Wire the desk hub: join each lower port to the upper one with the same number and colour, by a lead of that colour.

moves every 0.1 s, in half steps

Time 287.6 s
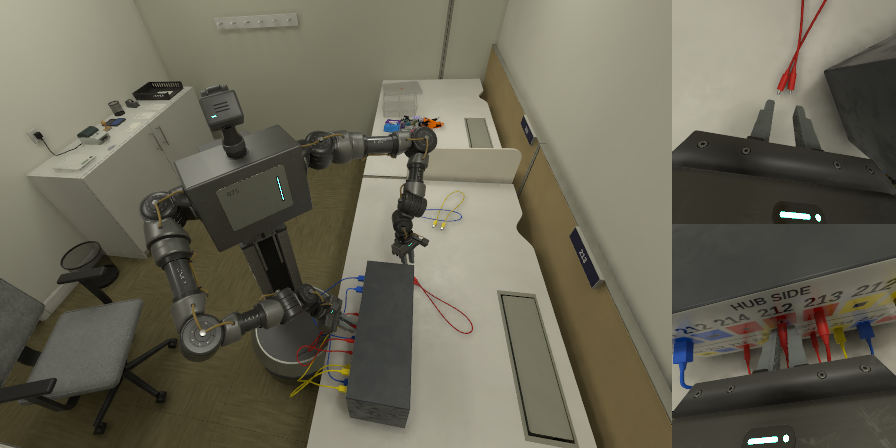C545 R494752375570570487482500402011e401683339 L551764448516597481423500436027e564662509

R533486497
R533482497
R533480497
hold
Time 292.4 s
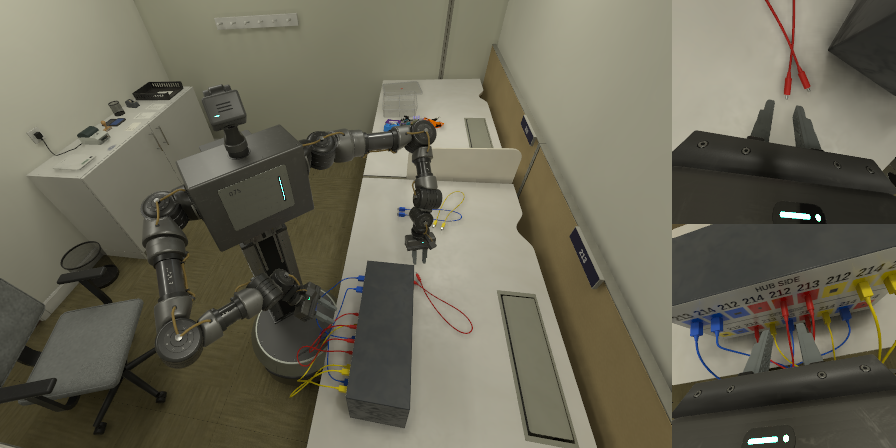C545 R478736379571569487481500402035e392675332 L562764451503597476400501492027e563658515

hold
hold
hold
L500500500
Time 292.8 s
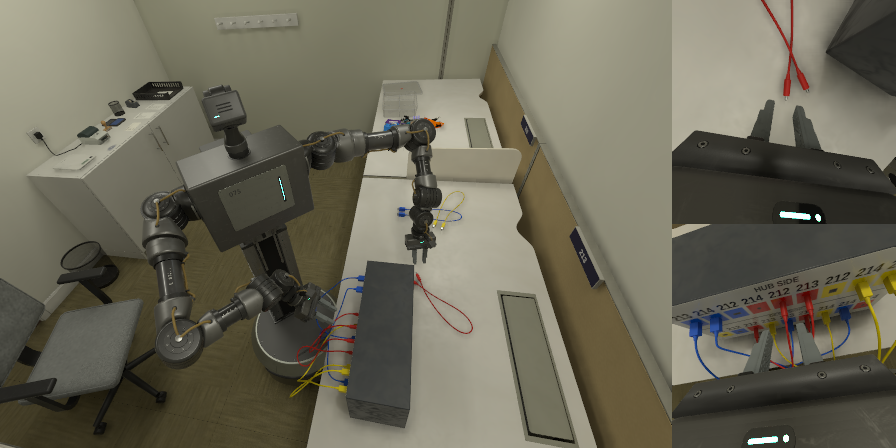C545 R478736378571569487481500402035e392675332 L562764450502597475400500492027e563657516

hold
L497512495502496500500
L494532491502488500500
L493554486502482500500
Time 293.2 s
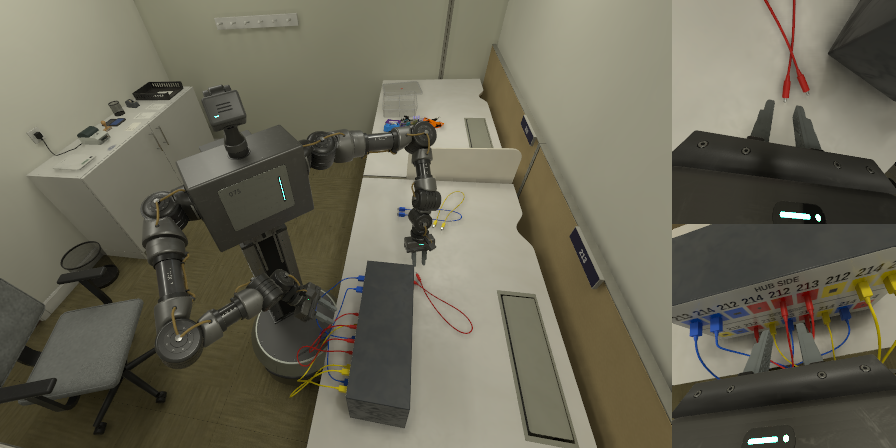C545 R478736378571569487481500402035e392675332 L562766449503597475401500489027e563659514

L493568484500480500500
L495568483500484500500
L499558485
L500540490
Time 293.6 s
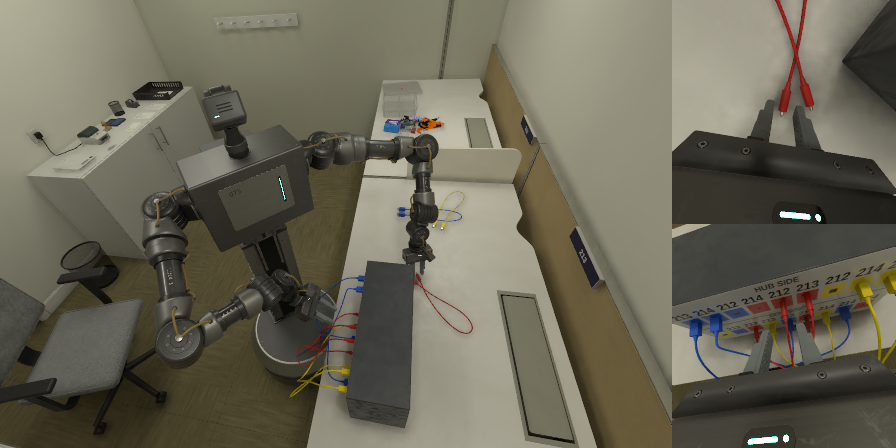C545 R478736378571570487481500402035e392675332 L561780446505597476402500479027e564666506

L501520496
hold
hold
hold
R500500500500500500491 L500500500500500500473
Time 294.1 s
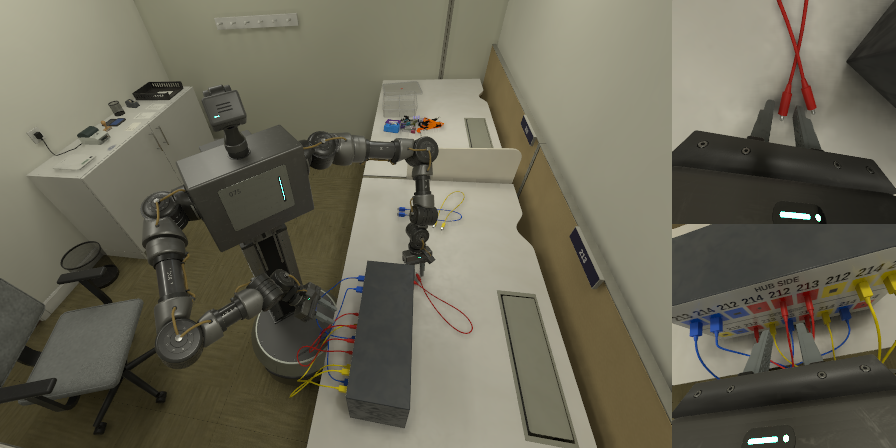C545 R478736378571569487481500402035e392675332 L561782446505597476402500479027e564668505

hold
hold
hold
hold
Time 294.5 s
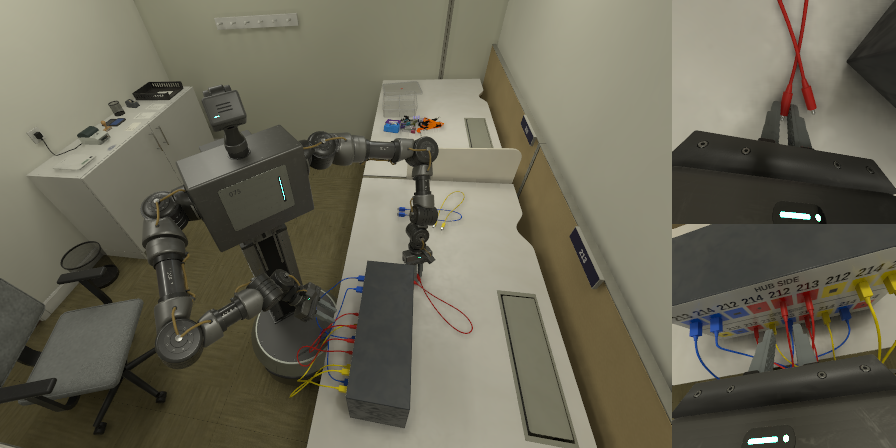C545 R478736378571569487481500402026e392675332 L561782446505597476402500479011e564668505

hold
L498496500
L498478502499498506500
L493456503497496514500
L485430505492488521500
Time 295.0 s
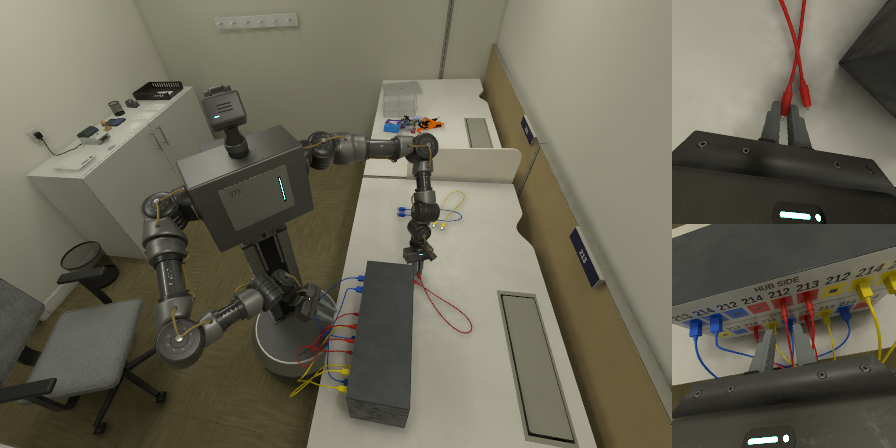C545 R478737378571570487481500402026e392675332 L561776446500597475403494477011e564666507

L472412506486478526500
L462390504482466537500
L456376505479458549500
L455362501479454559500
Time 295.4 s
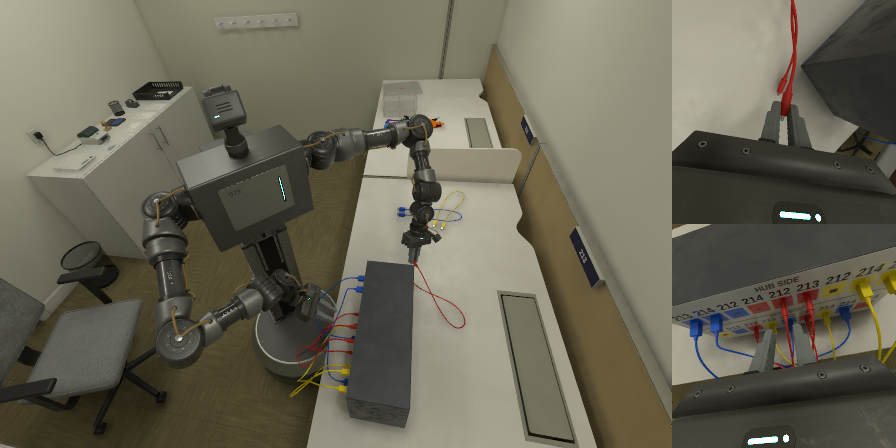C545 R478736378571569487481500402026e392675332 L554755447484591462416467458011e561656521

L455354499480454565500
L458348495482456568500
L464344496484458566500e453466576
L470340498484462566500e449476575
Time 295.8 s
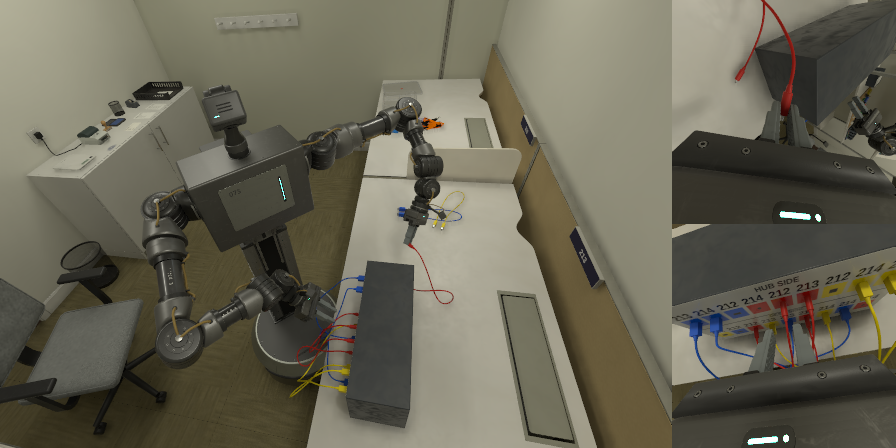C545 R478737378571570487481500402026e392675332 L546726447462574444452433444011e553646537

L476338499484468566500e451482567
L483338503486474567500e455488556
L491334506488478567500e459494551
L496334507490484567500e465504538
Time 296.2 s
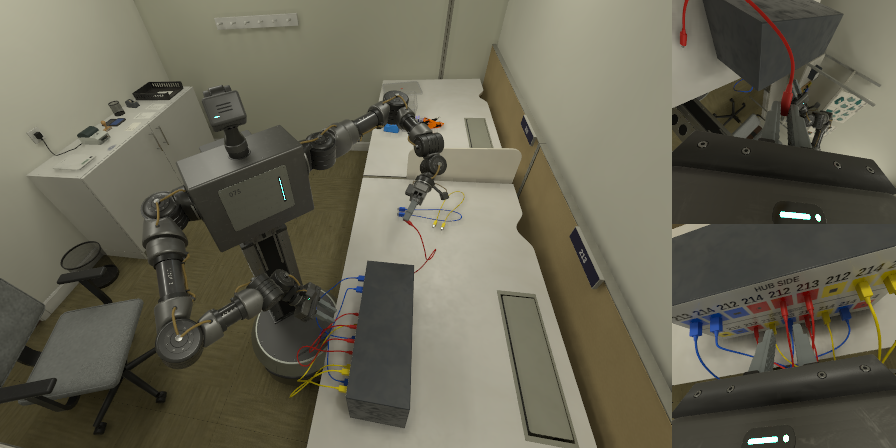C545 R478736378571569487481500402026e392675332 L543695447447549430496417445011e544644549

L502334509492488568500e473510529
L508334510496492567500e482514519
L514336509499494563500e488526510
L521336507504494560500
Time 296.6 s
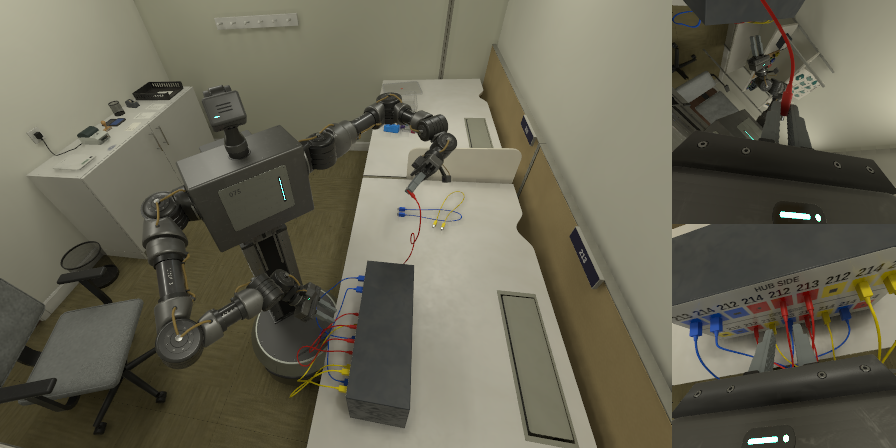C545 R478736378571569487481500402026e392675332 L545664449436522426533422447011e540646554

L527336498510494559500
L532336476519492557500
L537340451523488554500
L553348425527484549500
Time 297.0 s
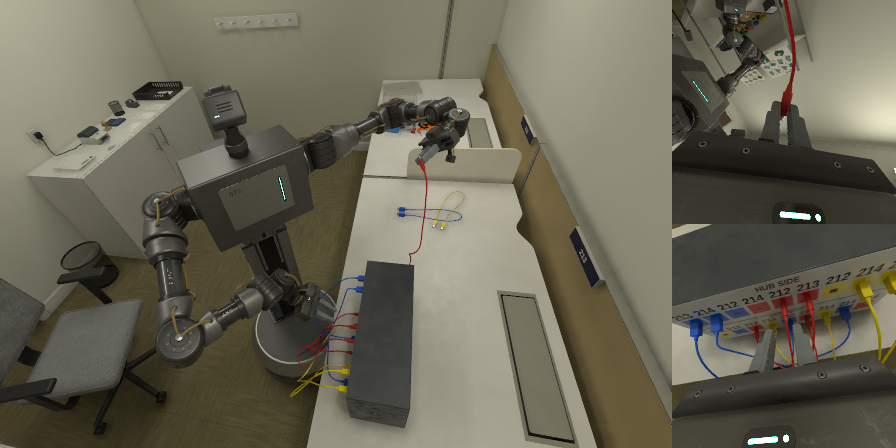C545 R478736379571569487481500402026e392675332 L550637446435510425558443442011e545650549

L568360410527480545500
L574380403526478540500
L567400404525474536500
L547422414520472531500
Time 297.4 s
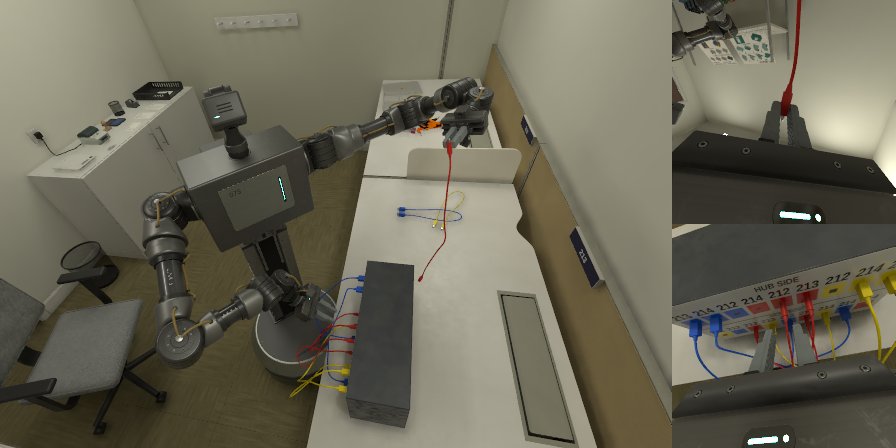C545 R478737378571570487481500402026e392675332 L563614429443507418578472444011e557642531

L520440425517470526500
L482456433513472517500
L448464436509478508500
L409466438503488497500
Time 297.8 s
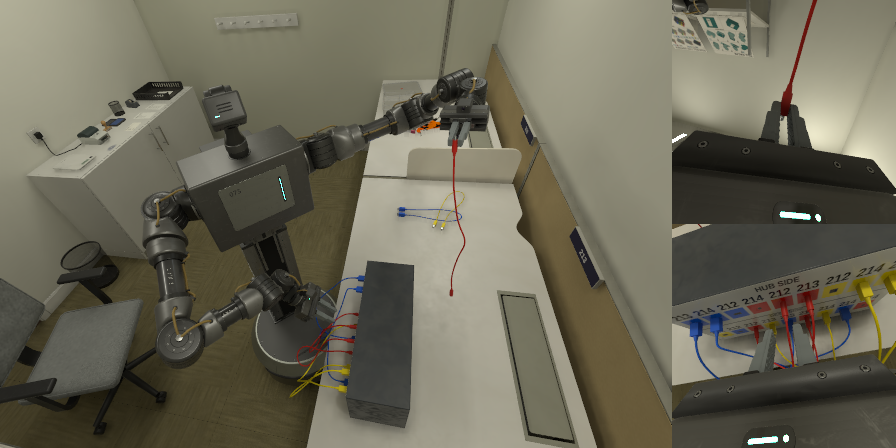C545 R478736378571570487481500402026e392675332 L559604414458510410590487457011e560638523

L382464438500498490500e509472465
L368452446500512482500e512452452
L369438454498524473500e515438430
L387422464497532467500e511420410
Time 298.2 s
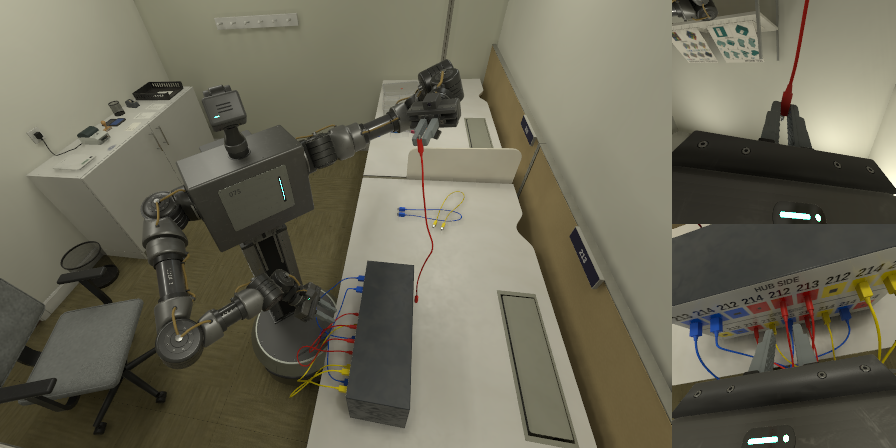C545 R478736378571569487481500402026e392675332 L535594404452515414583475450011e563630514

L412414469498538463500e503408400
L443408480500540461500e486388403
R500500498 L460408487500542459500e466370411
R504494493500498498500e491492494 L470416498499540457500e445360431
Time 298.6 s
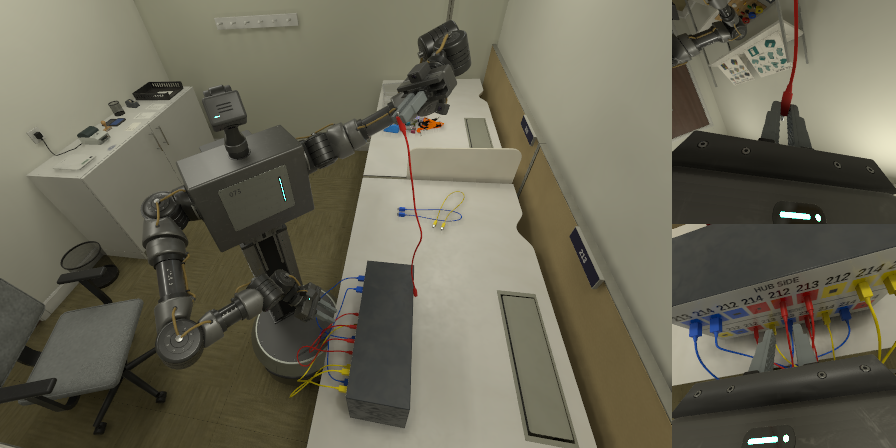C545 R478737378571570487481500402026e392675332 L524577400436530429557456431011e561610496

R507486485501496496500 L472432506493538454500e428362454
R513474470503492495500 L472468517485534446500
R521466457506488493500 L475508521474532439500
R528456445506484489500 L479562520463528435500
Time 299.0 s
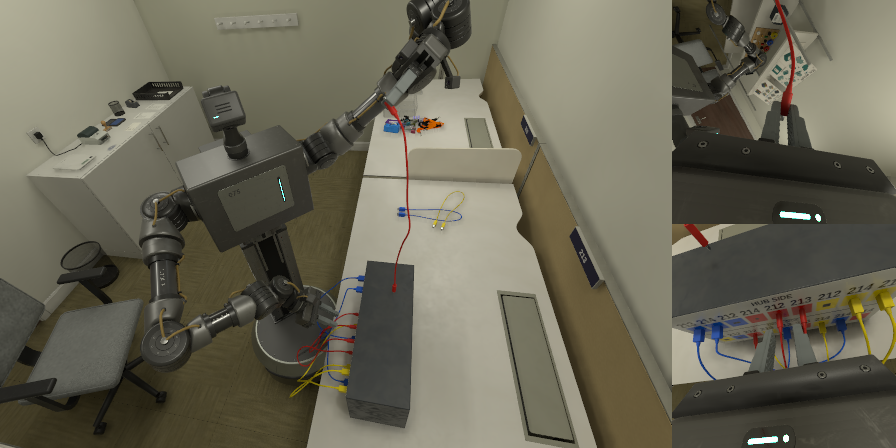C545 R481732372574567493487504401026e387672329 L518573403436546439520433428011e549589491

R535450440507480487500 L484604517455526433500
R534446438507480487500 L490636510451526432500
R534446438509480486500 L493650503451526432500e542588560
R528444436510480484500 L493660486453526433500e535580548
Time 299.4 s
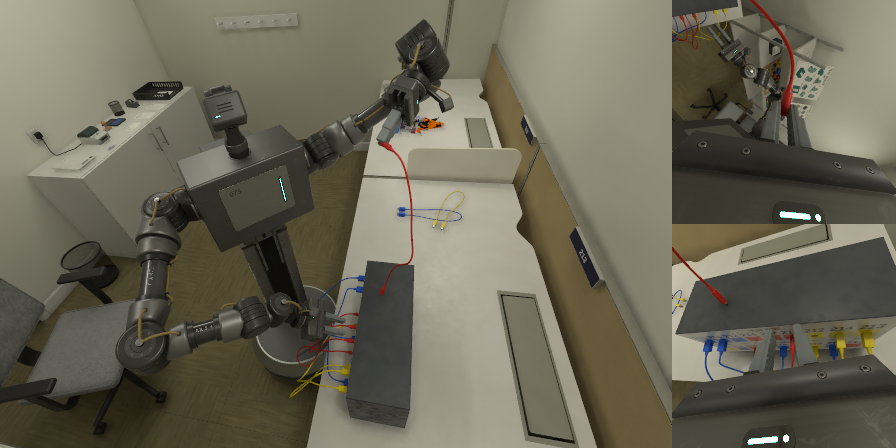C545 R487722360580560506501509400026e378667326 L517598404447552433475415453011e556601502

R522442435510478484500 L494666470453528431500e526570530
R520440437508478483500 L498664453458532428500e523554507
R520442437508478483500 L506656444460534428500
R519440439508480483500 L514644435464536427500
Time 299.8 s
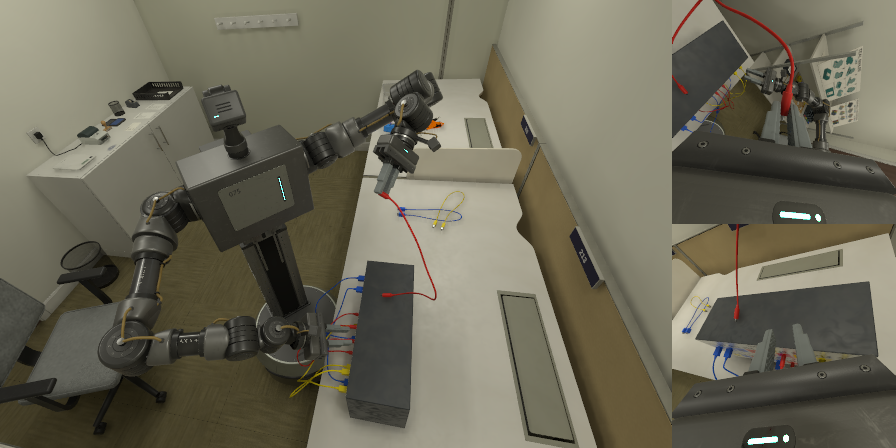C545 R491710348584550521516514402026e373663324 L516628395458556428431429486011e560612504

R517442438509480486500 L518634432466536427500
R512442443509482486500 L522620427469536426500e512512443
R510442445507482485500 L524610425471536426500e511510439
R507446448507484485500 L529594422471536424500e508506432
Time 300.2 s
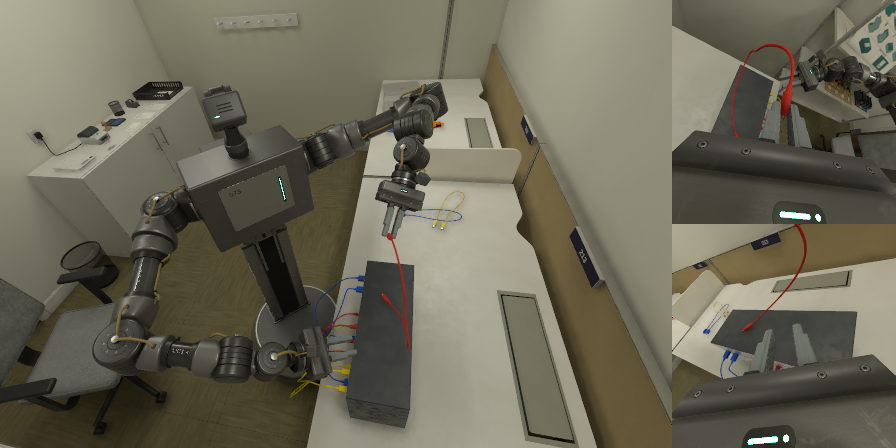C545 R494699337585541534530517406026e372659324 L520651382468559426406471518011e563615494

R508446451507486487500 L531584421473536423500e507508428
R508450453506488489500 L533572421473534423500e501506427
R508450455504488489500 L531564421475532423500e499506426
R503452456504488489500 L529552422476530421500e495502425
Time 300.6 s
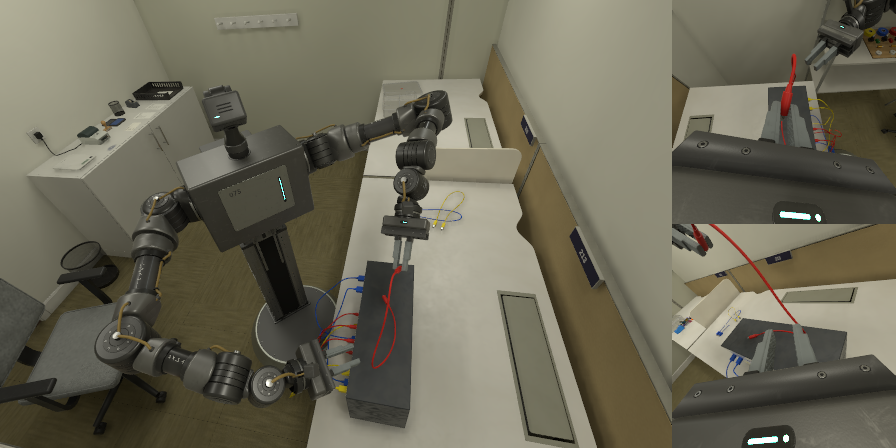C545 R495691328585534542538518409026e375656324 L526663369479560423409517538011e564616480

R503452458504488489500 L524538423478528420500
R502454460504488489500 L520530425481526418500
R504456462504488489500 L516524426483526419500
R506458464506488489500 L509518426485524417500
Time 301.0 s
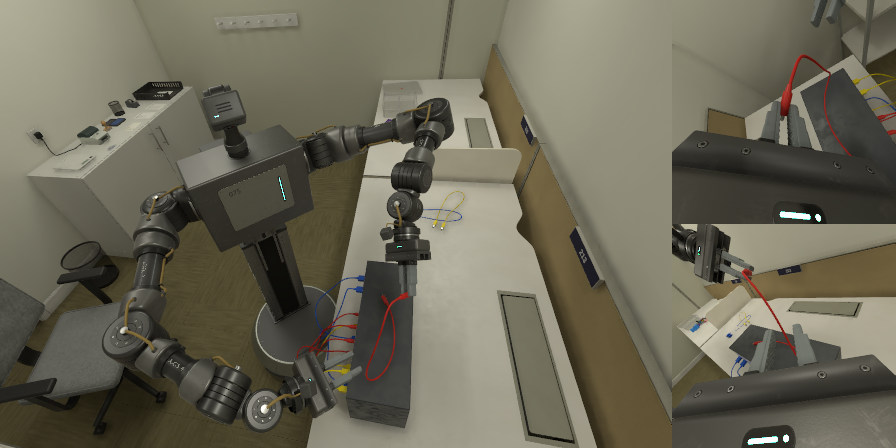C545 R496681319583525550547517414026e381654325 L530670352498556417446569548011e561616466

R509458469506488489500 L503512429487522416500e470486418
R513464478506488489500 L492510431490520414500
R519472488504490491500 L484508429490518414500
R529488506503494495500 L476510431494514415500
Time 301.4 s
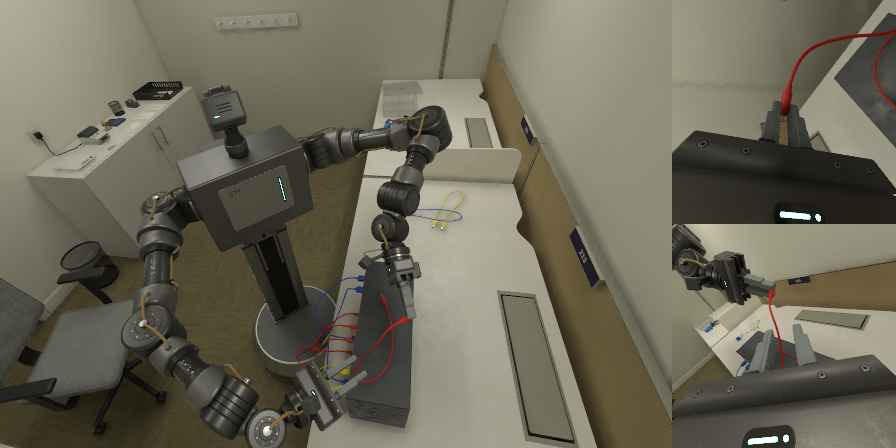C545 R498674316580517557555517418026e391652327 L529672339516546413499589547011e555614449

R542500523 L469514434495508417500
R546508534 L464516447495500427500
R539508529 L465516464491492445500
R523504519 L475508482493492468500
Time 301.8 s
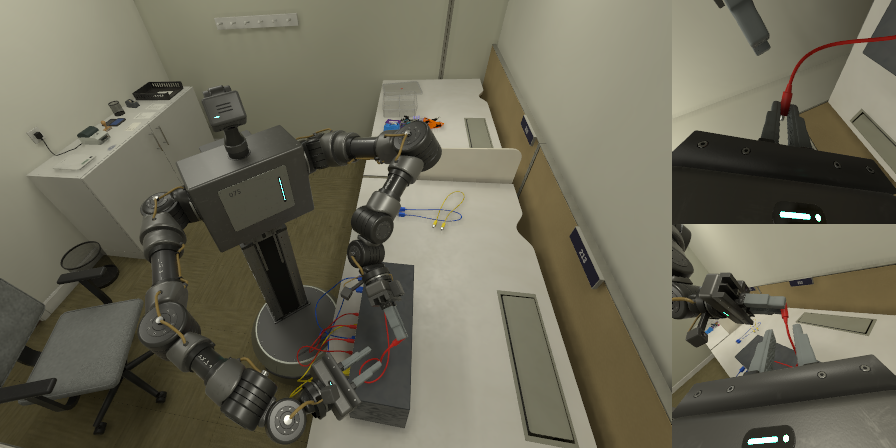C545 R506675321580517558555517419026e398653329 L522675329534532411537582543011e542613429

hold
hold
hold
hold
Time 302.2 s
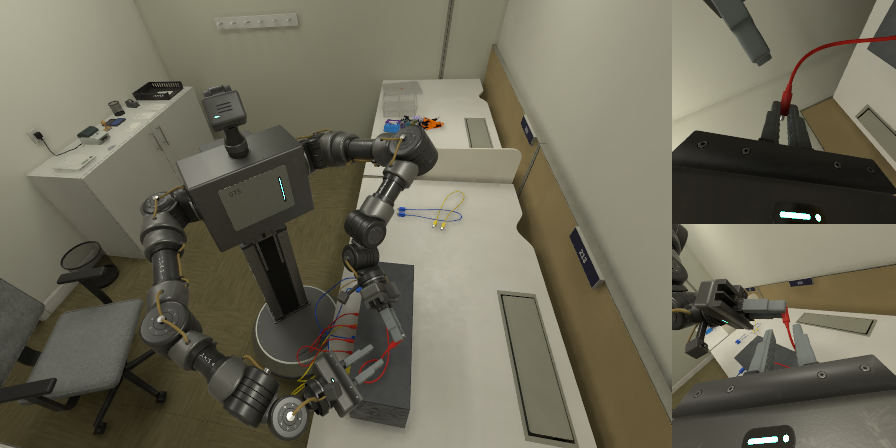C545 R507675322580517558555517418026e398654330 L522675329536530412539581543011e539614425

hold
R516506510498498498500
R532510521
R548514533
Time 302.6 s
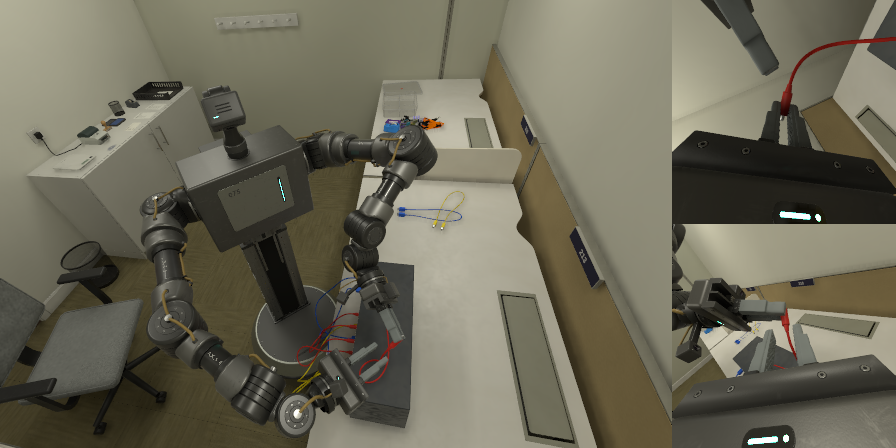C545 R511677324580516558556516419026e401654331 L521675329536530412539581543011e539614425

R549512531498498500500
R543510530
R532506523
R517504514
